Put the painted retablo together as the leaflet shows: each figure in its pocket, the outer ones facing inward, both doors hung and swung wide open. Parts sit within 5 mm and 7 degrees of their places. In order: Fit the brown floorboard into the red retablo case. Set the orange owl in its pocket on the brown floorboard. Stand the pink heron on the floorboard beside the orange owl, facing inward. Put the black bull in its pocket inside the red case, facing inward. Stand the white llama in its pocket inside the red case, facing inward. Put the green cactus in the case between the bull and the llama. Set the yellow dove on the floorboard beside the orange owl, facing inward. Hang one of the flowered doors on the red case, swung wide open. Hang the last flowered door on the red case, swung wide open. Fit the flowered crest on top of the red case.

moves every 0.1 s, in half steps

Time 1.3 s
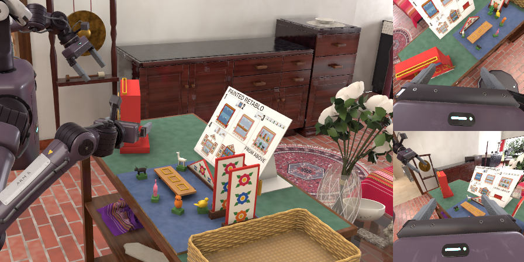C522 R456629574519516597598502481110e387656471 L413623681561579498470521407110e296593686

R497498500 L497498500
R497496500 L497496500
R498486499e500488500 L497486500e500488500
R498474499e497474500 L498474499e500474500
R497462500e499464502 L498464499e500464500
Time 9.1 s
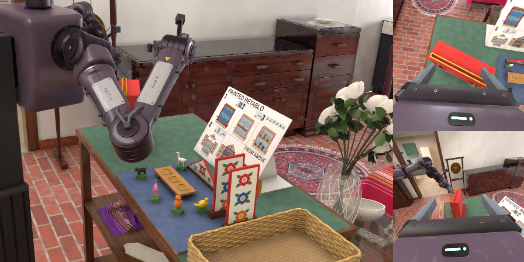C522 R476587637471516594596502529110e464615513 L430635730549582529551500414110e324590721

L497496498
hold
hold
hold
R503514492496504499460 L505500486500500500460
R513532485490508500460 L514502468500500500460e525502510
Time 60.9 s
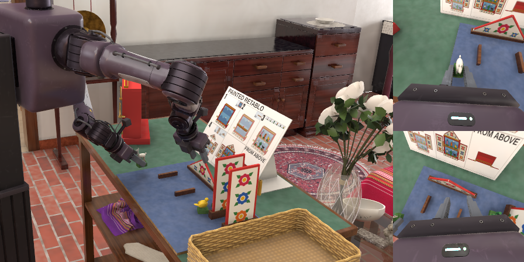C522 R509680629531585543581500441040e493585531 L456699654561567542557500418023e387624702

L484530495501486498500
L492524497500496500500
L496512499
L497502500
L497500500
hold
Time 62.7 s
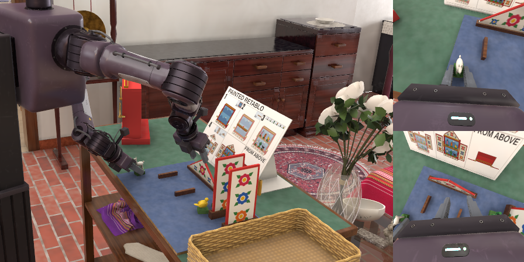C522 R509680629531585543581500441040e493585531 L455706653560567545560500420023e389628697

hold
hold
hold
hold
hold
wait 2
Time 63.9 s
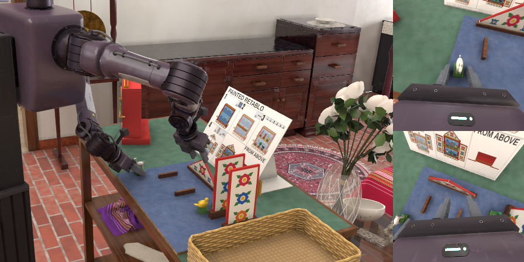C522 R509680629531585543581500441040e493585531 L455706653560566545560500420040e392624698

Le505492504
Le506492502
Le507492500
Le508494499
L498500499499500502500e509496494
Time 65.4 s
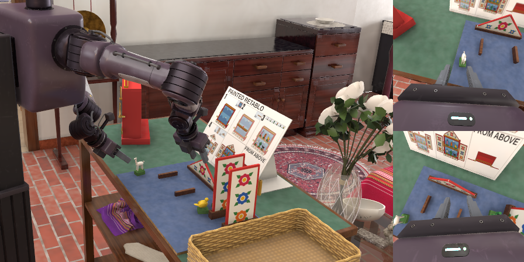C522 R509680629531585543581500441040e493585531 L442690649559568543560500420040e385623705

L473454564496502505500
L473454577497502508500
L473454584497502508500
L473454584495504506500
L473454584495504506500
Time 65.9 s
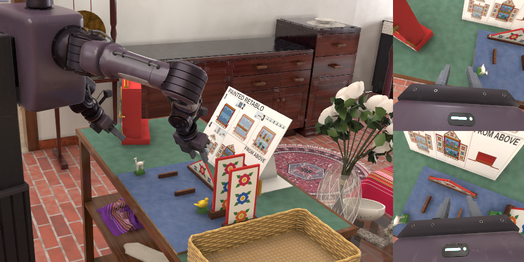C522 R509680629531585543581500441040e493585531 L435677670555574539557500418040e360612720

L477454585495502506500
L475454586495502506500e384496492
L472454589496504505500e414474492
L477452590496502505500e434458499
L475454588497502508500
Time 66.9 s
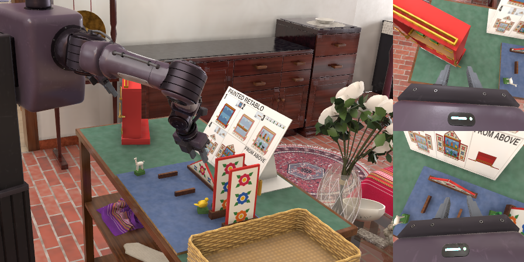C522 R509680629531585543581500441040e493585531 L422652718547583529552500415040e317589718

L484470555
L489480532499500502500
L495490514
L498496503
hold
hold
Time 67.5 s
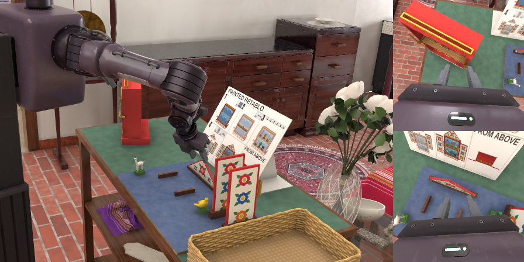C522 R509680629531585543581500441040e493585531 L420648727546585527551500414040e314586717

L503496500
L518480506501500498500
L539456514504500495500
L550440517504500495500
L543444512504500495500
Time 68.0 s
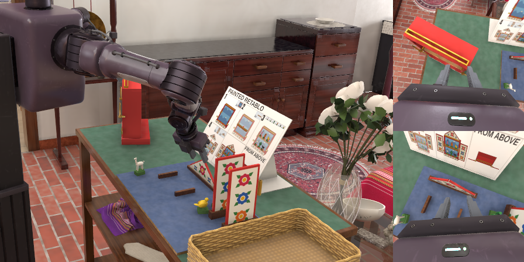C522 R509680629531585542581500441040e493585531 L427639730548583529551500414040e321588720

L524464505
L504484501501500498500
hold
hold
hold
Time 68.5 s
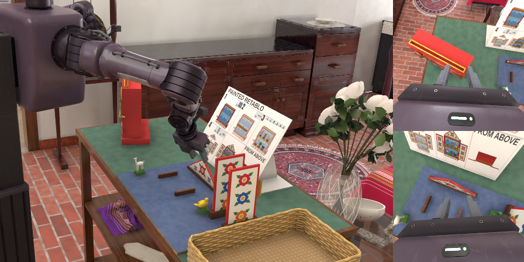C522 R508680629531585543581500441040e493585531 L430635731549582529551500414040e324589722

L501508486500506497512
L499518467499514494500
L496532445499528492500
L492544422497538488500
L492550410496544485500
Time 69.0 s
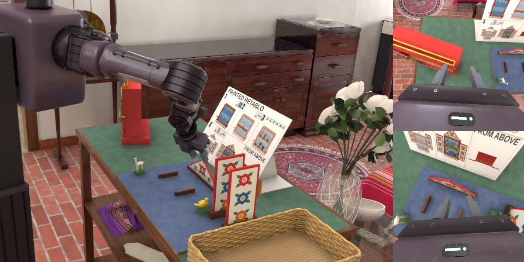C522 R509680629531585543581500441040e493585531 L430642719558579518534496406052e315587717

L494552404497546483500
L498554404497548483500
L501558407497548483500
L506562413497546483500
L513564418496546485500
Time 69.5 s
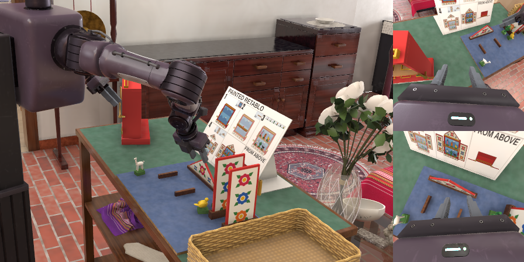C522 R509680629531585543581500441040e493585531 L430658694571570487489492401052e309587714

L519566423496544485500
L523570428496544485500
L530574432496544485500
L538576438498542486500
L538576441498540486500
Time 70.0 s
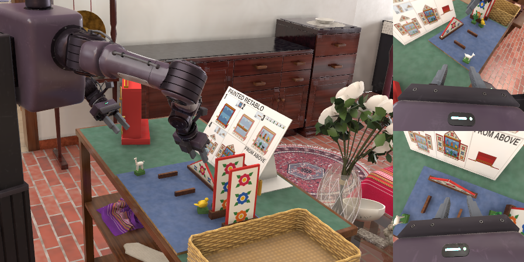C522 R509680629531585542581500441040e493585531 L438678675567559455449494414052e323607716

L537576443498540486500
L536574444498540489500
L534566450498536489500
L524548463499526492500
L514530478499516494500
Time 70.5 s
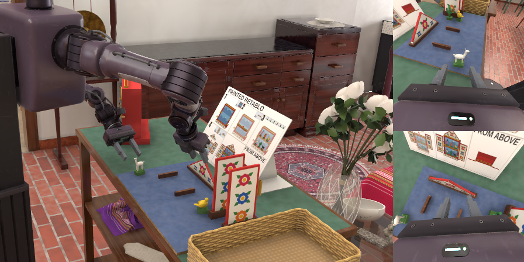C522 R509680629531585542581500441040e493585531 L448697661554550433422499437052e344622714

L504514491500508497500
hold
hold
hold
hold
hold
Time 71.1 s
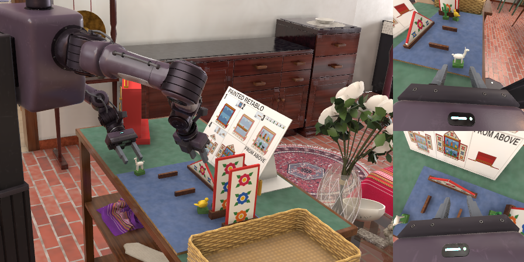C522 R509680629531585543581500441040e493585531 L449699660552550431420500440052e347624713

L502502494
L508508486
L516518475502500501500
L522522469
L521518471
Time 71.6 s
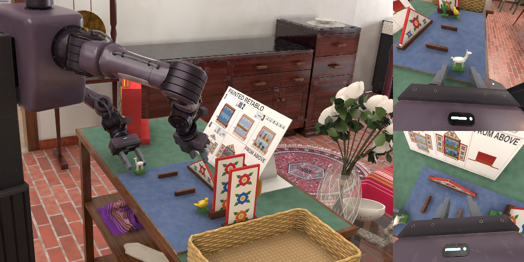C522 R509680629531585543581500441040e493585531 L453703655552550431420500440052e352627711

L517514477
L508510486
L501504491
hold
L498500499
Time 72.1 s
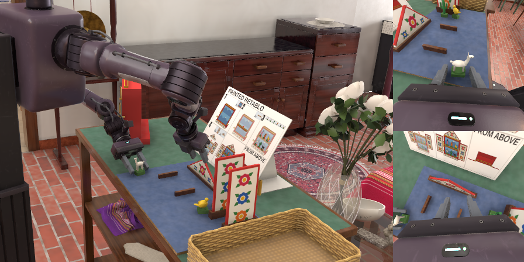C522 R509680629531585543581500441040e493585531 L455705652552550431420500440052e355629709

L498500499501500498460
L498498499501500498460
L497498500500500500460
hold
L497498500500500500462
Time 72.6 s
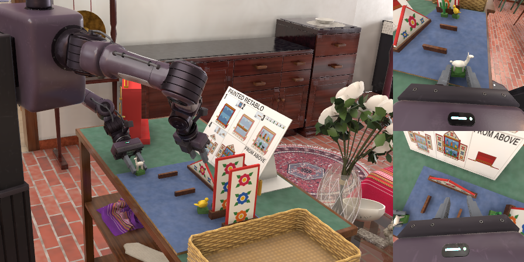C522 R509680629531585543581500441040e493585531 L455705652552551431420500440035e355629709

hold
L497496500
L497484500
L495472504
L478466516500494500500
L458468537500486500500
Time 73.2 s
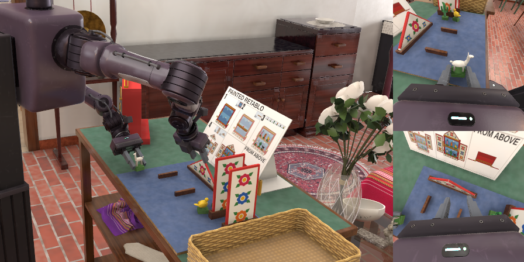C522 R509680629531585543581500441040e493585531 L454700653553551432421500438035e351627711

L438478554498478499500
L426490567498474499500
L426494577498474499500
L434496583498472499500
L442496586498472499500
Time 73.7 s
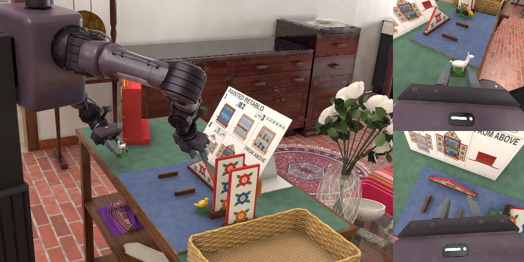C522 R509680629531585543581500441040e493585531 L436697673568550447438500421035e327616713

L447496590500472500500
L452496596501472498500
L457496600501472498500
L457496603500474500500
L461494605500472500500
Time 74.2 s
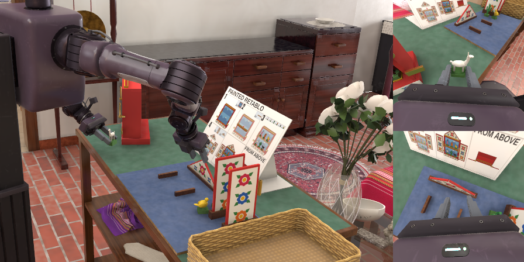C522 R509680629531585543581500441040e493585531 L423696700580550466461500408035e314605712

L463494604500472500500
L466496604500474500500
L471496605501474498500
L477494607501474498500
L483494609500474500500
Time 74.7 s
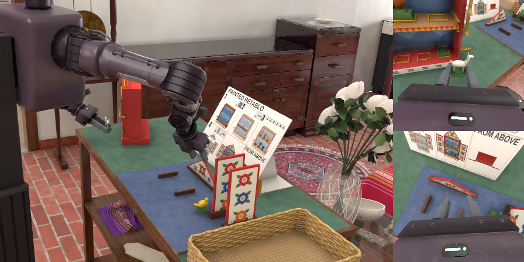C522 R509680629531585542581500441040e493585531 L414695730586550488486500401035e311601711

L490494609500476500500
L494496610500476500500
L498496608502476501500
L503498594502480501500
L511498577500484500500
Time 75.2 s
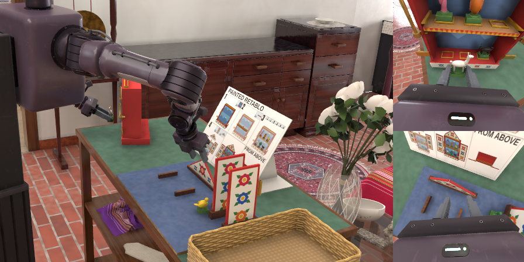C522 R509680629531585542581500441040e493585531 L413694760586550506507500400035e315605712

L517502547500490500500
L525506520
L527510507502498501500
L528510503
L530510500
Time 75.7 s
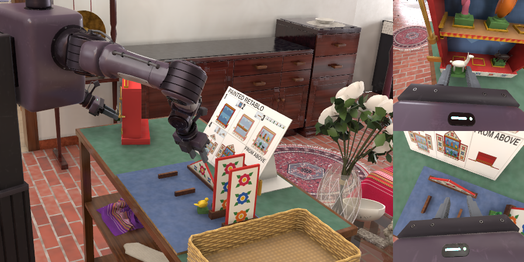C522 R509680629531585542581500441040e493585531 L420696767586550510512500401035e322611713

L532508501
L530504502
L530502502
L532500501
L529498501
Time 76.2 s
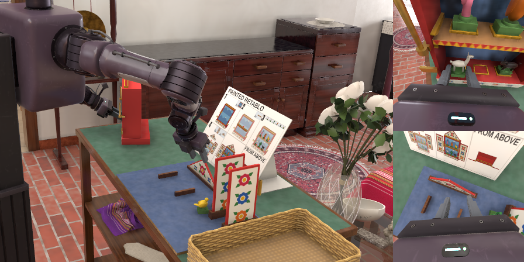C522 R509680629531585542581500441040e493585531 L429698768586550510512500401035e329615714

L522500501
L514500501
L508500499
hold
hold
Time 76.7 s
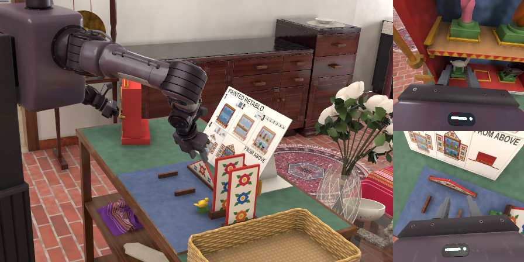C522 R509680629531585542581500441040e493585531 L433699769586550510512500401035e332616715

hold
L498498499501500496500
L497498498500500493500
L498502496
L500504497500500497500
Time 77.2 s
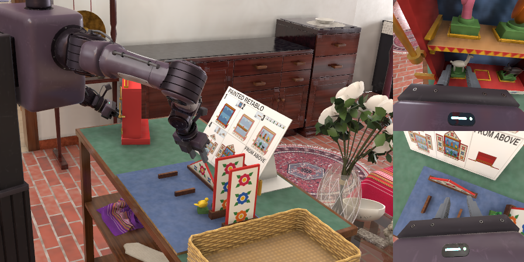C522 R509680629531585542581500441040e493585531 L433699768587547510512500401035e332617714

L501504498
hold
L500500497
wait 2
R499494494503508502492 L498498499500500500510
R503490490505518506500 L497498498500500500508
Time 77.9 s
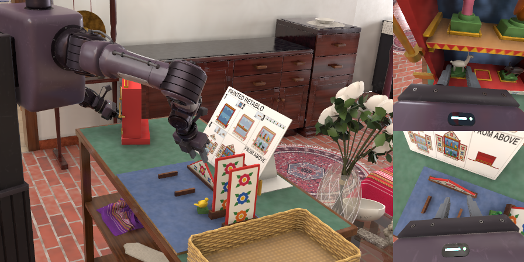C522 R509680629532585543579501439040e492585531 L433700769588547510512500401035e332618714

R506484482511532513500 L490494497
R508476476516546519500 L478488496
R507474470516552522500 L459476492
R507472470518556523500 L445468490
R507472470519556521500 L441466492
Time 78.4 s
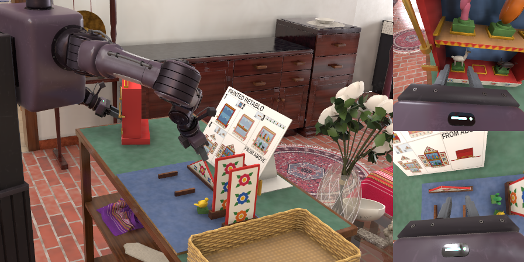C522 R511674623534585540545523413032e488584524 L425696767588547511512500401043e324613713

R507474470518556523500 L446470493
R510474470518556523500 L469482495
R511474471518556523500 L491494499
R510474470518556523500
R507474470518556523500
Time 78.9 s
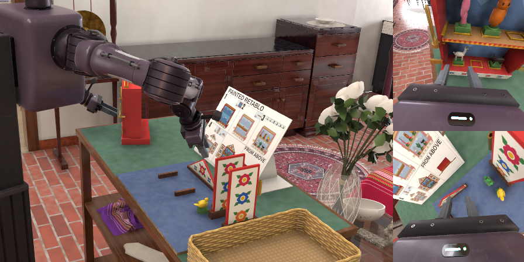C522 R513666615536586536488543410032e483581518 L418692767588547511512500401043e318608713

R507474470518558523500
R507476470518558523500 L498498496
R507478470519556521500
R507480470520556520500
R508482469519558519500
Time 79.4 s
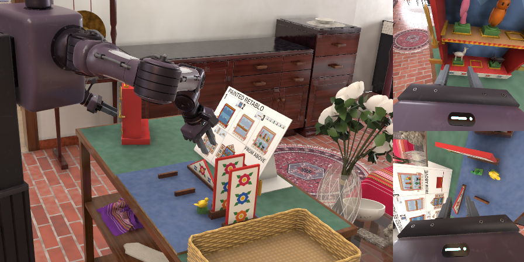C522 R515660607536587532436549441032e478580513 L418692767588547510512500401043e318608713

R510484470519558519500e485504487
R508488471521556518500e483506485
R508488471520558517500e484504488 Le505496504
R505492469520558517500
R508490471521558515500
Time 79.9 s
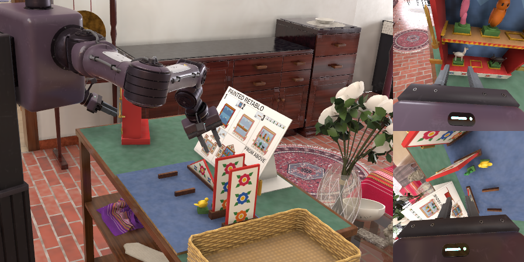C522 R518656599539588528409542495032e472580509 L418692767588547511512500401043e319607713

R506494468520558517500
R507492470521558515500
R510492470519558514500
R508492469518558516500
R507492470521558515500
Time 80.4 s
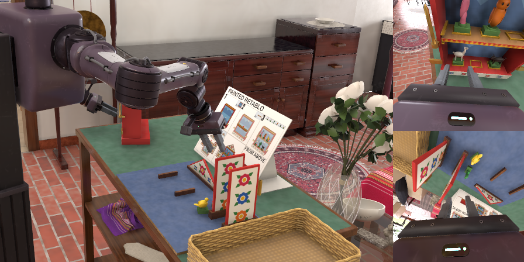C522 R520655591539589523417523551032e468580506 L418692767588547510512500401043e319608713

R507492470521558515500
R507490470519556514500
R507492473518552513500e494508495
R504494481515538511500
R501496488508522506500
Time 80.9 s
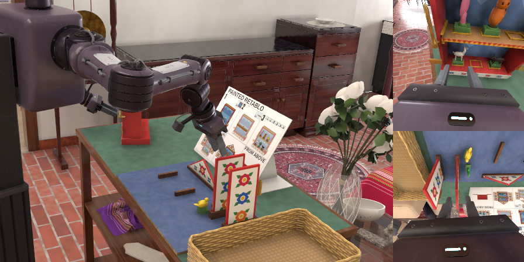C522 R522653584538590520450502587032e465581504 L418692766588547510512500401043e319608713

R500498493503510502500
hold
hold
R498500499500500500500
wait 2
R503506500
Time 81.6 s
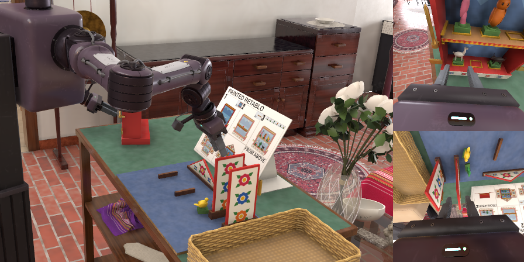C522 R523653584538590519454500589032e464581504 L418692767588547510512500401043e319608713

R506516502
R512534507499500502500
R520546510
R520546510
R517538507
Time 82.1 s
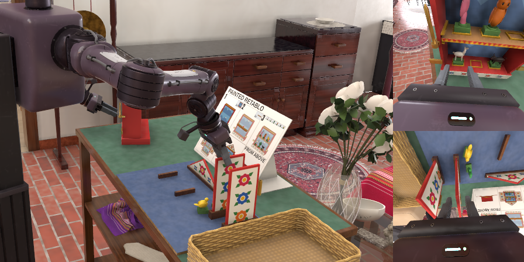C522 R527663586537591519454500589032e470580507 L418692767588547510512500401043e319608713

R509524504
R504512501500502500468
R501504498
hold
hold
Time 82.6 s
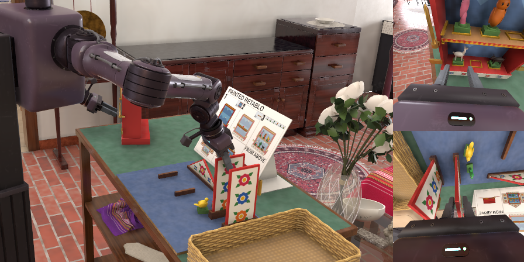C522 R529667587538591518455501589012e473580509 L418692767588547510512500401043e318608713

hold
hold
R498498499 L498498496
R498490499 L497498483499496502500
R498478499 L496498468498492503500
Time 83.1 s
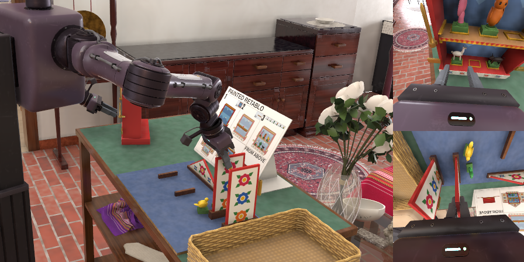C522 R529665587538591518455500589006e473580509 L418692764587548512514499401043e317607713

R498462499 L494496441495486506500
R498448499 L493496415492480511500
R498438506 L495496402491478513500
R496436519 L500496398491476513500
R497434545 L507498399489474515500
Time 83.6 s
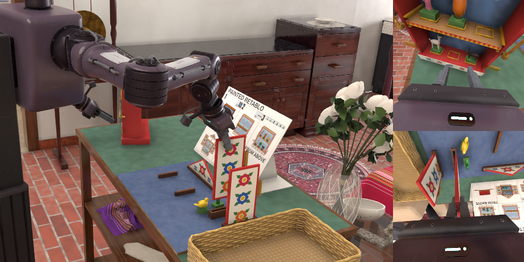C522 R528650590538591518455500589006e473580509 L417691740577559524534494406043e309599711

R496434566 L515498402488472516500
R493434577 L521496404488472516500
R493436577 L524496406488472516500
R492442569501498498500 L524496416488474516500
R491448560 L523496428489476515500
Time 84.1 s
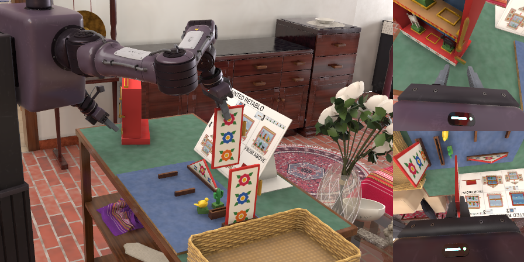C522 R527633610537591519454500589006e488577524 L423690715559573535558491419043e312605710

R492452556e529442551 L524496430492476514500
R494442565e528426563 L532496422491474516500
R495432575e525418575 L543496415487470518500
R491432580e515416581 L553496420487468518500
R491434580e504414580 L560496432489468519500
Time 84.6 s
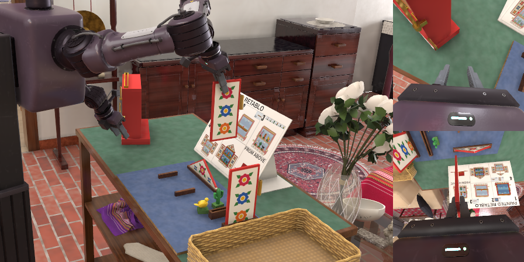C522 R525617630538591519455501589006e495558542 L436689694537584540579494439043e327631701

R492436576e492412576 L566494440489468519500
R492440566e480418567 L566494447488472516500
R492454549e480442547 L551494461492480511500
R493472530e489470532 L529496477495488506500
R495488514501500498500e497490518 L513496489
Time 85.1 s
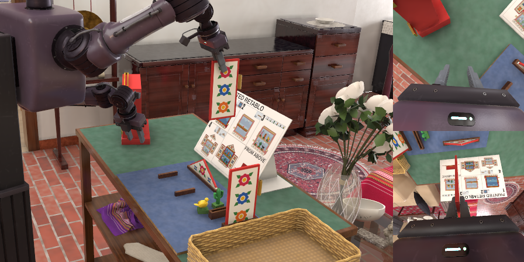C522 R524606644538591519455500589006e491540557 L449688683518591538590500456043e351648683

hold
hold
hold
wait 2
L497500500
R496496499 L496500502
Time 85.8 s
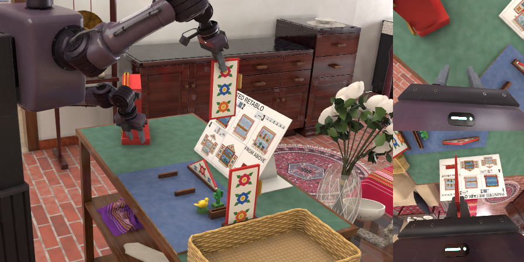C522 R524606644538590519455500589006e491540557 L449688683519591538590500456043e352648682

hold
hold
hold
B500499498
B499492488
B497481471
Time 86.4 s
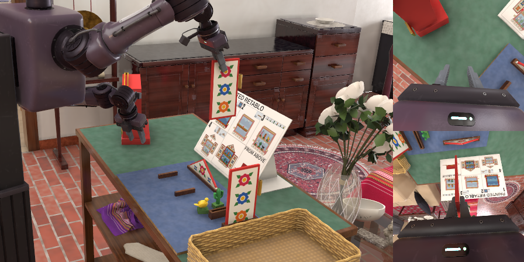C522 R525605642539590518456501590006e491540555 L451688682520591538589499455043e353648682

B495470455
B493462444
B493459440
L501498496 B494462445
B495470456
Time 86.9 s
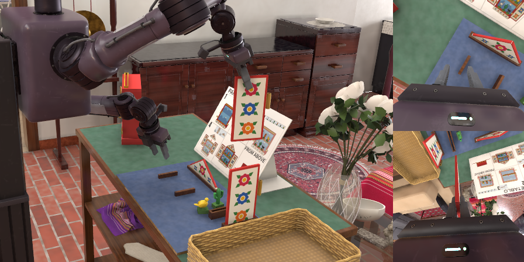C522 R542606591541590511475499597006e490540515 L477688646526590534578500438043e380648668

B496482472
B499493487
R492496514 B501492487
B503481471
B504469454
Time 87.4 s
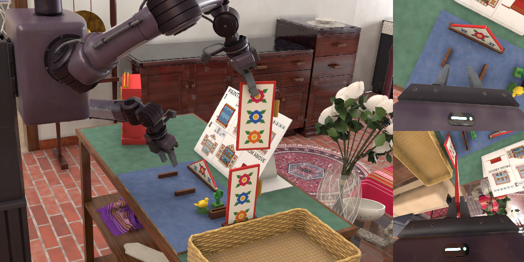C522 R543605574543590505484502599006e487540499 L485689634530591530572499431043e392648660

B504461443
B503458440
B503462446
B503472459
B501485477
